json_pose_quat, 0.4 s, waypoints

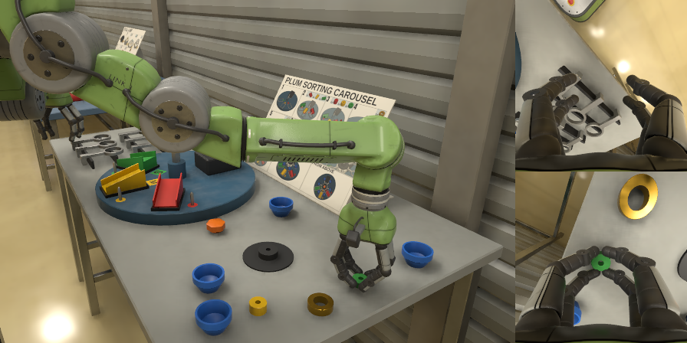R 533 -438 24, -1 0 -100, -50 86 0, 2, tips 19 -9 145, 18 9 144, -18 9 144, -18 -9 144. L 184 482 103, 0 0 -100, -75 66 0, 72, tips 18 44 146, 18 -44 147, -18 -44 146, -18 44 147. Base. Camera 54 -868 489, 48 79 -39, 85 -52 0
{"right": {"position": [0.533, -0.438, 0.024], "rotation": [0.002, 0.260, -0.966, -0.001], "gripper": 0.002, "thumb": [0.019, -0.009, 0.145], "index": [0.018, 0.009, 0.144], "middle": [-0.018, 0.009, 0.144], "ring": [-0.018, -0.009, 0.144]}, "left": {"position": [0.184, 0.482, 0.103], "rotation": [0.002, 0.412, -0.911, -0.001], "gripper": 0.072, "thumb": [0.018, 0.044, 0.146], "index": [0.018, -0.044, 0.147], "middle": [-0.018, -0.044, 0.146], "ring": [-0.018, 0.044, 0.147]}, "base": [0.000, 0.000, 0.000]}

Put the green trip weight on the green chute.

{"right": {"position": [0.533, -0.438, 0.058], "gripper": 0.000, "thumb": [0.018, -0.006, 0.143], "index": [0.018, 0.003, 0.142], "middle": [-0.018, 0.002, 0.141], "ring": [-0.018, -0.002, 0.141]}, "left": {"thumb": [0.018, 0.045, 0.146], "index": [0.018, -0.043, 0.147], "middle": [-0.018, -0.045, 0.146], "ring": [-0.018, 0.045, 0.147]}}
